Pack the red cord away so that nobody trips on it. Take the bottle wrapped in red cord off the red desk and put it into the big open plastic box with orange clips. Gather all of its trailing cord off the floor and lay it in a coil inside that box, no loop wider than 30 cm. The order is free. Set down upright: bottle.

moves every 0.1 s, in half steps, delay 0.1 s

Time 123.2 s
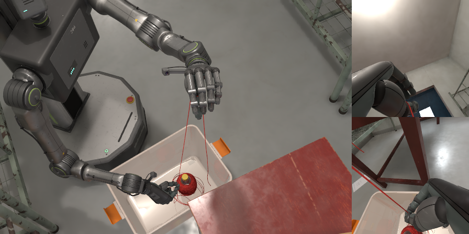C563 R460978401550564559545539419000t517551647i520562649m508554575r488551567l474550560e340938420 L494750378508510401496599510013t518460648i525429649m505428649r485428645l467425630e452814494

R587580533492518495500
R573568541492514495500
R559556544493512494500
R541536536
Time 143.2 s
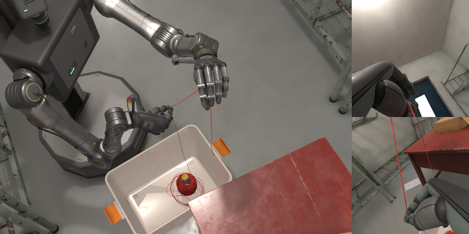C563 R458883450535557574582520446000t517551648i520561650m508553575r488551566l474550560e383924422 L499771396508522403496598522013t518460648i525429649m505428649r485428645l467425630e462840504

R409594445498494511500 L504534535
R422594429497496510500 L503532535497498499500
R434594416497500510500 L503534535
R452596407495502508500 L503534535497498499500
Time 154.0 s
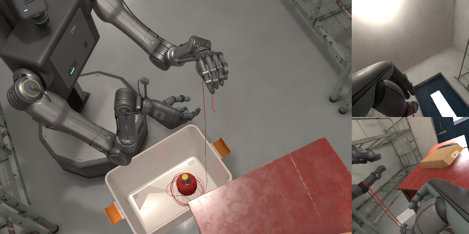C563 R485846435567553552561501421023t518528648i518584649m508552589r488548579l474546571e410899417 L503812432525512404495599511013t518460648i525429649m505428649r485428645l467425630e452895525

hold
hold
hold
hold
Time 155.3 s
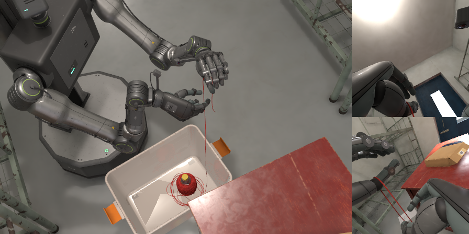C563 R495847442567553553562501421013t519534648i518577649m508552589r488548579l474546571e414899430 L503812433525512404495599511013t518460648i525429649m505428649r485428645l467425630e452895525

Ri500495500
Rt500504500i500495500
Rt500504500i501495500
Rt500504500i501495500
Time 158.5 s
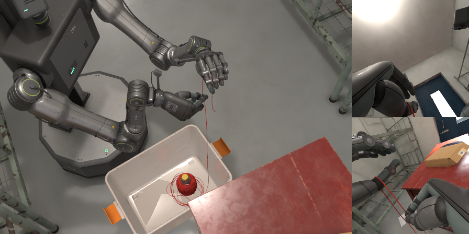C563 R495847442567553552561501421000t514552648i520561649m508553575r488551567l474550560e414899430 L503812432525512404495599511013t518460648i525429649m505428649r485428645l467425630e452895525

hold
hold
hold
hold
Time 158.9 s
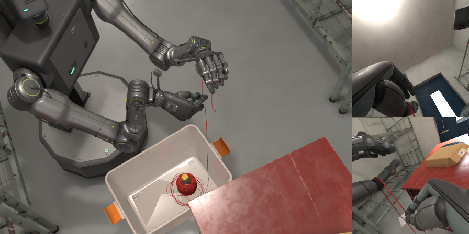C563 R495847442567553552561501421000t514552648i520561649m508553575r488551567l474550560e414899430 L503812432525512404495599511013t518460648i525429649m505428649r485428645l467425630e452895525

hold
hold
hold
hold
hold
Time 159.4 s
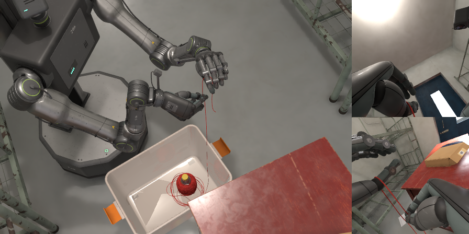C563 R495847442567553552561501421000t514552648i520561649m508553575r488551567l474550560e414899430 L503812432525512404495599511013t518460648i525429649m505428649r485428645l467425630e452895525

hold
hold
hold
hold
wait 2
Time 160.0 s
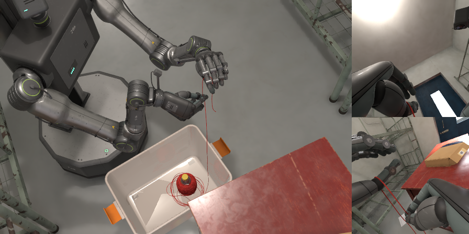C563 R495847442567553552561501421000t514552648i520561649m508553575r488551567l474550560e414899430 L503812432525512404495599511013t518460648i525429649m505428649r485428645l467425630e452895525

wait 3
L498500505507500502500
L500500511517500504500t500504500i500496500m500496500r500496500l500496500
L502502516528500507500t500508500i500492500m500493500r500493500l500493500
L504502522536500510500t500510500i500490500m500490500r500490500l500491500
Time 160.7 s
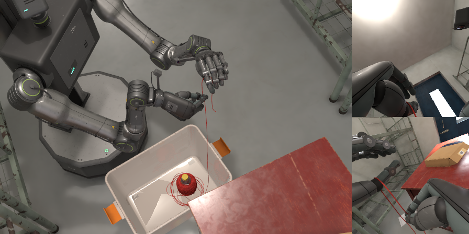C563 R495847442567553553561501421000t514552648i520561649m508553575r488551567l474550560e414899430 L503812433525516404495599515015t517461648i525428649m505427649r485427645l467424630e453894526

L505504526542500510500t500511500i500489500m500490500r500490500l500490500
L505504526545500511500t500511500i500490500m500489500r500489500l500489500
L506504528545498513500t500511500i500490500m500489500r500489500l500489500
L506504528547498512500t501509500i500491500m500491500r500491500l500491500
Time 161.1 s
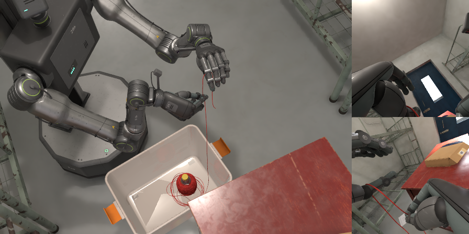C563 R495847442567553553561501421000t514552648i520561649m508553575r488551567l474550560e414899430 L504814437523537410490593536042t517474648i525414649m505414649r485414645l467411630e460888530

L509500535547498512500
L509494548547500512500
L512484570545500511500t500501500
L514474593540500511500
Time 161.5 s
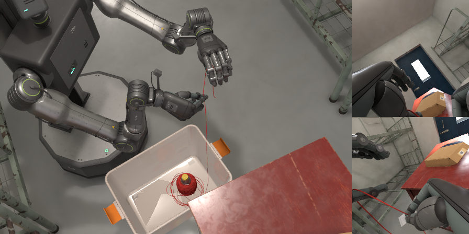C563 R495847442567553553561501421000t514552648i520561649m508553575r488551567l474550560e414899430 L506816442520561423483579558059t518483648i525405649m505405649r485405645l467402630e469876534

L513466615529498508500
R494498502 L514464627517496504500
R481502505500494500500 L510464629504496500500
R461506510500486500500 L509466625497496499500
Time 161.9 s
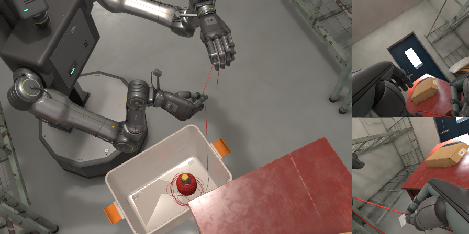C563 R495847442567552553561501421000t514552648i520561649m508553575r488551567l474550560e414899430 L508813460517575436479567571060t518483648i525405649m505405649r485405645l467402630e478864548

R437512515502478499500 L506470613493496498500
R416516521503470501500 L504472601490496497500
R398522525504464505500 L503476587
R391528528504460509500 L503480570493498498500
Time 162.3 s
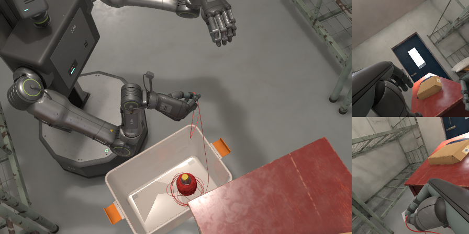C563 R487848445562552559569501427000t514552648i520561649m508553575r488551567l474550560e411902425 L510808479520573434477569569060t518483648i525405649m505405649r485405645l467402630e482861569

R394538525502460512500 L500486545
R403546520501462515500
R414552511501468515500 L498498507
R426550502500472513500
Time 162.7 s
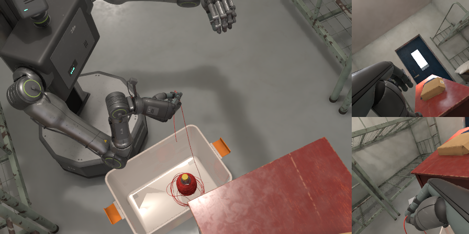C563 R470854450545554571582506443000t514552648i520561649m508553575r488551567l474550560e402906414 L511805488521570432477571567060t518483648i525405649m505405649r485405645l467402630e482859580

R439544497500478511500
R453536494499482509500
R468524495
R482512496500494504500
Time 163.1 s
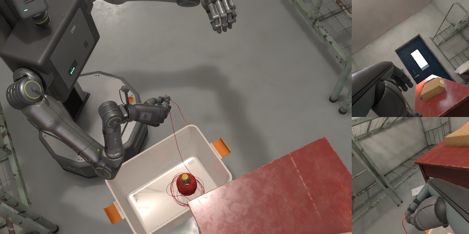C563 R459862450532556576588511454000t514552648i520561649m508553575r488551567l474550560e393909405 L511805489521570432477571567060t518483648i525405649m505405649r485405645l467402630e482859580

hold
hold
hold
hold
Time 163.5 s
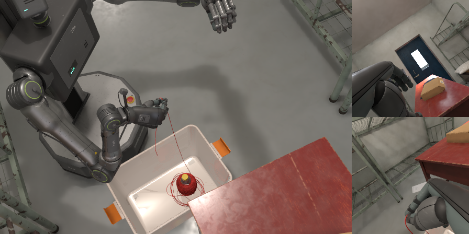C563 R456864450529557577589513456000t514552648i520561649m508553575r488551567l474550560e391909402 L511805488521570432477571567060t518483648i525405649m505405649r485405645l467402630e482859580

hold
hold
R499498498
hold
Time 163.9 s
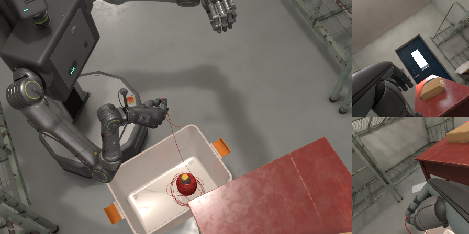C563 R456864450529557577589513456000t514552648i520561649m508553575r488551567l474550560e391909402 L511805488521570432477571567060t518483648i525405649m505405649r485405645l467402630e482859580

hold
hold
hold
hold
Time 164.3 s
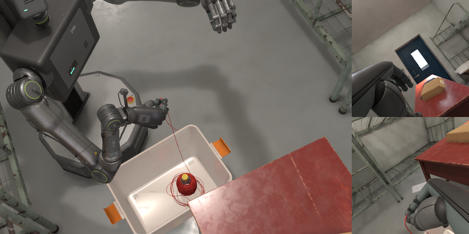C563 R456864450529557577589513456000t514552648i520561649m508553575r488551567l474550560e391909402 L511805488521570432477571567060t518483648i525405649m505405649r485405645l467402630e482859580

hold
hold
hold
hold
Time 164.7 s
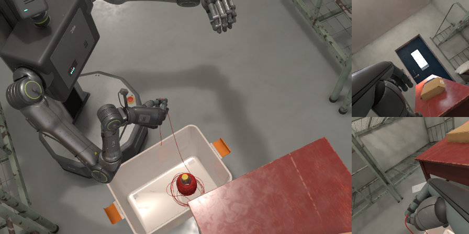C563 R456864450529557577589513456000t514552648i520561649m508553575r488551567l474550560e391909402 L511805488521570432477571567060t518483648i525405649m505405649r485405645l467402630e482859580

hold
hold
hold
hold
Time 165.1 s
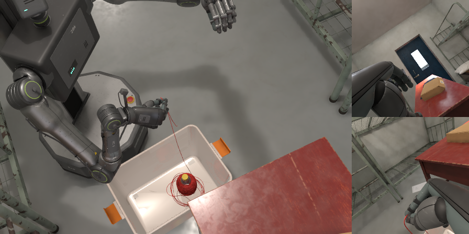C563 R456864450529557577589513456000t514552648i520561649m508553575r488551567l474550560e391909402 L511805488521570432477571567060t518483648i525405649m505405649r485405645l467402630e482859580

hold
hold
hold
hold
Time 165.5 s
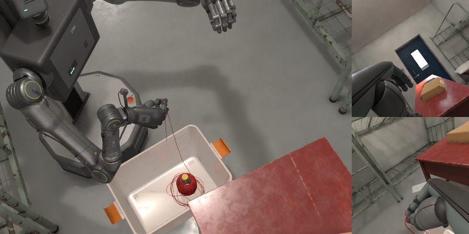C563 R456864450529557577589513456000t514552648i520561649m508553575r488551567l474550560e391909402 L511805488521570432477571567060t518483648i525405649m505405649r485405645l467402630e482859580

hold
hold
hold
hold
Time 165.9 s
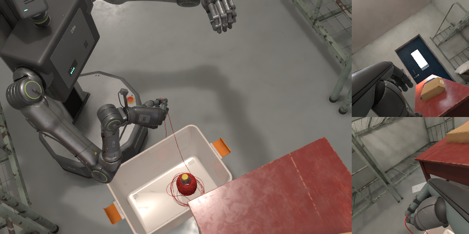C563 R456864450529557577589513456000t514552648i520561649m508553575r488551567l474550560e391909402 L511805488521570432477571567060t518483648i525405649m505405649r485405645l467402630e482859580

hold
hold
hold
hold
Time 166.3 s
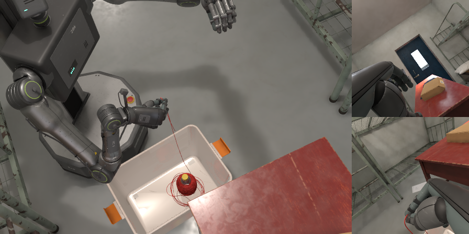C563 R456864450529557577589513456000t514552648i520561649m508553575r488551567l474550560e391909402 L511805488521570432477571567060t518483648i525405649m505405649r485405645l467402630e482859580

hold
hold
hold
hold
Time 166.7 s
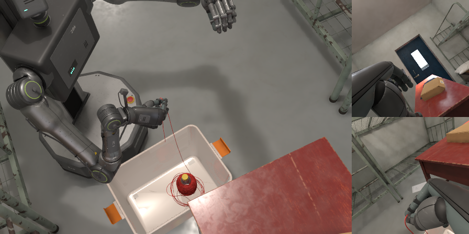C563 R456864450529557577589513456000t514552648i520561649m508553575r488551567l474550560e391909402 L511805488521570432477571567060t518483648i525405649m505405649r485405645l467402630e482859580

hold
hold
hold
hold
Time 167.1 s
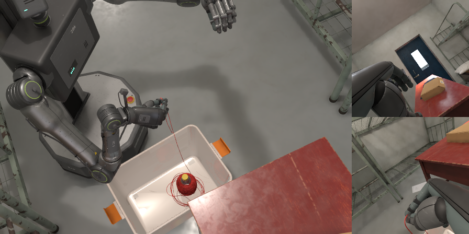C563 R456864450529557577589513456000t514552648i520561649m508553575r488551567l474550560e391909402 L511805488521570432477571567060t518483648i525405649m505405649r485405645l467402630e482859580

hold
hold
hold
hold
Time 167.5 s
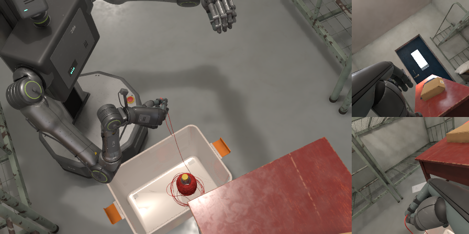C563 R456864450529557577589513456000t514552648i520561649m508553575r488551567l474550560e391909402 L511805488521570432477571567060t518483648i525405649m505405649r485405645l467402630e482859580

hold
hold
hold
hold
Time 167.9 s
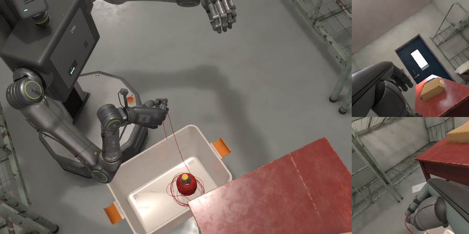C563 R456864450529557577589513456000t514552648i520561649m508553575r488551567l474550560e391909402 L511805488521570432477571567060t518483648i525405649m505405649r485405645l467402630e482859580

hold
hold
hold
hold
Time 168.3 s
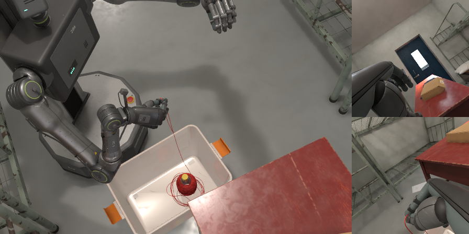C563 R456864450529557577589513456000t514552648i520561649m508553575r488551567l474550560e391909402 L511805488521570432477571567060t518483648i525405649m505405649r485405645l467402630e482859580

R481514494499496503500
R462530484498490507500
R441552467496486512500
R430568451495484515500
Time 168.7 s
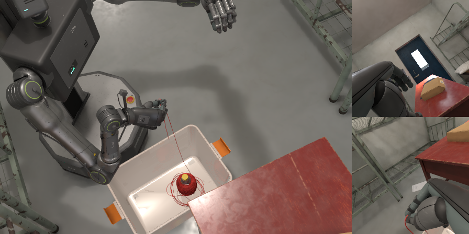C563 R454866449527558577590514458000t514552648i520561649m508553575r488551567l474550560e388910400 L511805489521570432477571567060t518483648i525405649m505405649r485405645l467402630e482859580

R428580433493486515500
R432586416493490515500
R446590403494496513500
R462592394493500511500
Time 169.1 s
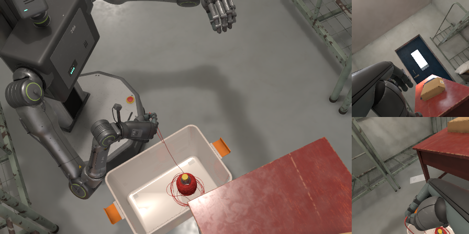C563 R443878439516563576591520464000t514552648i520561649m508553575r488551567l474550560e369911385 L511805488521570432477571567060t518483648i525405649m505405649r485405645l467402630e482859580

R484592390495504508500
R503592390494508507500
R526592392496510506500
R544592400495512504500 L499498503
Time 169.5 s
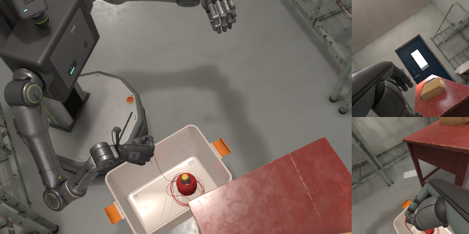C563 R439894422513566574590524463000t514552648i520561649m508553575r488551567l474550560e346910374 L511805488521570432477571567060t518483648i525405649m505405649r485405645l467402630e482859580

R563592412494514502500
R579594425494514502500
R592594444494512500500
R604592463494510500500
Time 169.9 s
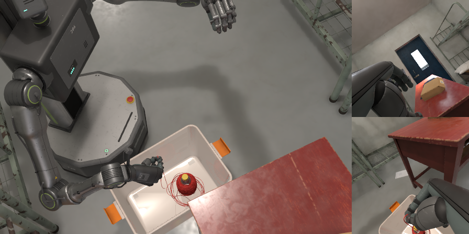C563 R448909406516567572587525457000t514552648i520561649m508553575r488551567l474550560e343913376 L511805488521571432477571567060t518483648i525405649m505405649r485405645l467402630e482859580

R610592486493508498500
R614590506493506498500
R610592531493504498500
R604590550493502498500
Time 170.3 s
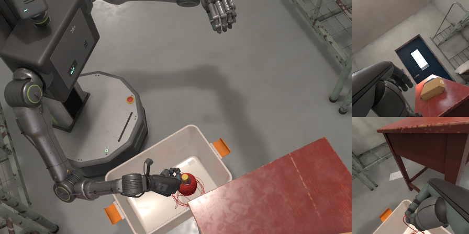C563 R465925401519569570585524453000t514552648i520561649m508553575r488551567l474550560e356919387 L511805488521571432477571567060t518483648i525405649m505405649r485405645l467402630e482859580

R595590571493500498500
R584588586492498496500
R566588601
R548588610495496498500
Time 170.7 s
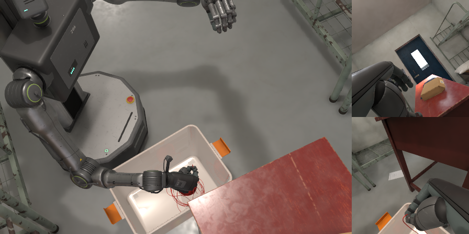C563 R481941409519571568585523453000t513552648i520561649m508553575r488551567l474550560e369924403 L511805489521571432477571567060t518483648i525405649m505405649r485405645l467402630e482859580

R527590618497496497500
R506590619499496496500
R484590617501496497500
R465590611501496497500
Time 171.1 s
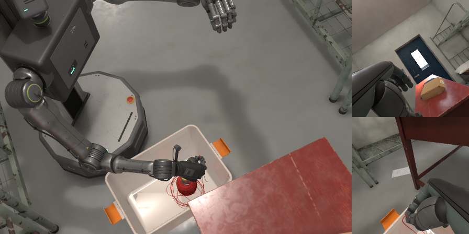C563 R487956427518572567587521455000t513552648i520561649m508553575r488551567l474550560e372929422 L511805489521571432477571567060t518483648i525405649m505405649r485405645l467402630e482859580

R444590600504496499500 L497498499
R426592588504496499500
R411592570504496499500
R400592553
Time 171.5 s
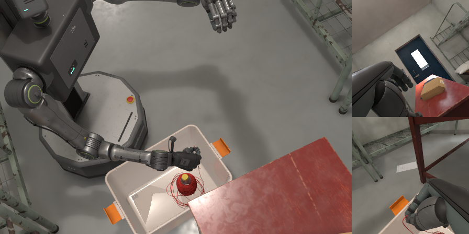C563 R479972444517571569588520457000t513552648i520561649m508553575r488551567l474550560e364936438 L511805489521570432477571567060t518483648i525405649m505405649r485405645l467402630e482859580

R392592530503496501500
R387592512
R388594493500498504500
R393598476498500505500
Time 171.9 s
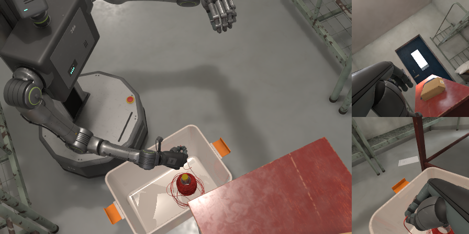C563 R463987451516570570589521459000t513552647i520561649m508553575r488551567l474550560e349940447 L511805489521570432477571567060t518483648i525405649m505405649r485405645l467402630e482859580

R404602461493500505500
R415608451491500505500
R428610439488502507500
R438612431485504506500
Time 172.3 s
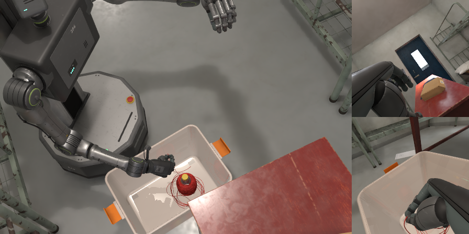C563 R446999446514572568588522459000t513552647i520561649m508553575r488551567l474550560e337942446 L511805489521570432477571567060t518483648i525405649m505405649r485405645l467402630e482859580

R452612424481506505500
R462612420478508504500
R475606417474510504500
R485600420472512504500
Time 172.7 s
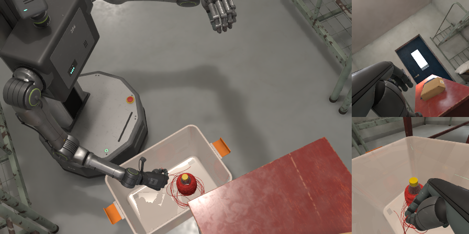C563 R437999433513578561586521454000t513552647i520561649m508553575r488551567l474550560e335942438 L511805489521570432477571567060t518483648i525405649m505405649r485405645l467402630e482859580

R496588427471514502500
R504578437473514502500
R508566448475512501500
R511552460479510501500
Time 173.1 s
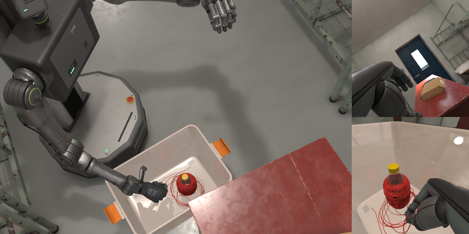C563 R436999420515586548583515446000t513552647i520561649m508553575r488551567l474550560e342940433 L511805488521570432477571567060t518483648i525405649m505405649r485405645l467402630e482859580

R510534475
R506516487492504501500
hold
hold
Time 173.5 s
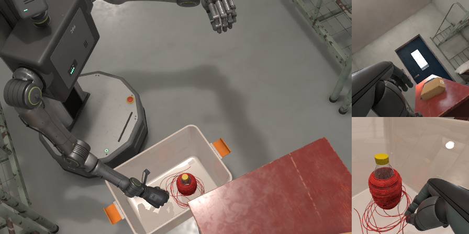C563 R437999415517590540580511441000t513552647i520561649m508553575r488551567l474550560e349939431 L511805488521570432477571567060t518483648i525405649m505405649r485405645l467402630e482859580

hold
hold
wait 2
R503498501
hold
